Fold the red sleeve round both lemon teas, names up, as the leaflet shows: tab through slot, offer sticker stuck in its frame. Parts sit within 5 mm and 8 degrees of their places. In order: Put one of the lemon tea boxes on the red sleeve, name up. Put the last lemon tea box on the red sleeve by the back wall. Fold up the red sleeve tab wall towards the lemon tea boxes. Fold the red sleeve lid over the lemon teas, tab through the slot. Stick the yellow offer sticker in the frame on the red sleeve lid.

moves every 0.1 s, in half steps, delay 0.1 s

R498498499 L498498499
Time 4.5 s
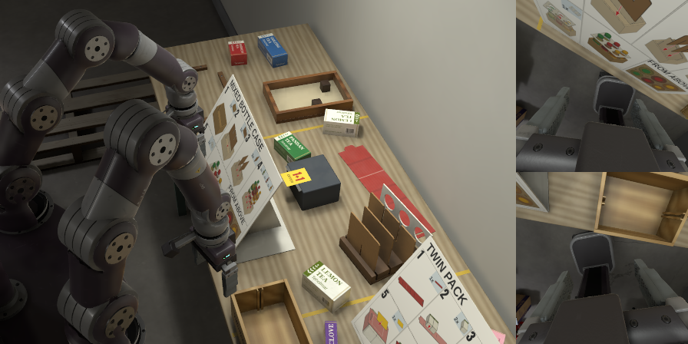C545 R479781454500600500561500421094e459662431 L458781546500600499561500421094e419675514

R498494499 L498494499
R498484499e502486501 L498484499e500486500
R499470497e503472502 L499470497e502472501
R499458497e502460501 L499456497e502460501
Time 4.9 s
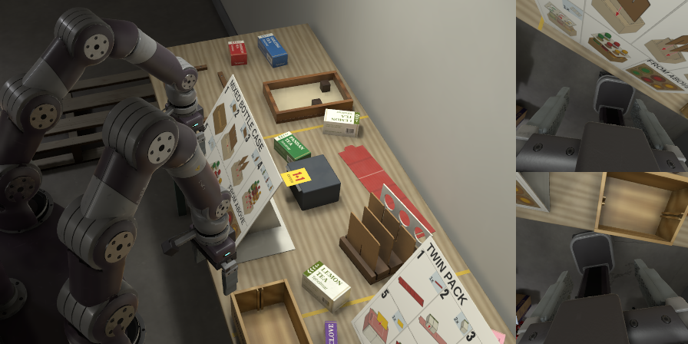C545 R479779454500600500561500421094e458661430 L458779546500600499561499421094e419674514

R498448499e496454495 L499446497e498454499
R497448498e496454495 L498446499e498454499
R497450498e497454498 L498450499e498456499
R498454499e500456500 L498454499e500458500
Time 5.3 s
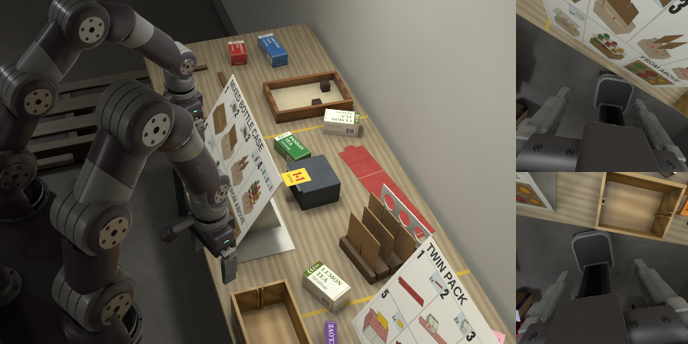C545 R479770454500600500561500421094e458651429 L458770546500600499561499421094e419664513

R500456500e502458501 L498456499e502458501
R499458497e503460502 L498458499e502458501
R499458497e503458502 L498458499e502458501
R498458499e503458502 L499456497e502458501
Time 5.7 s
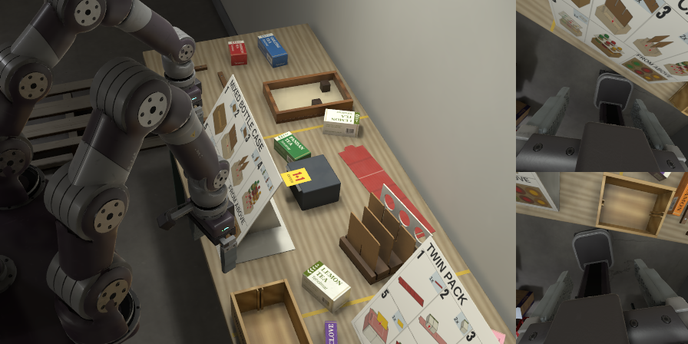C545 R479760454500600500561500421094e458642429 L458760546500600499561499421094e419655513

R498456499e500458500 L498456496e500458500
R498456499e500458500 L498456499e500458500
R497460498e502460501 L498458499e502460501
R498466499e507464507 L498466499e505464503
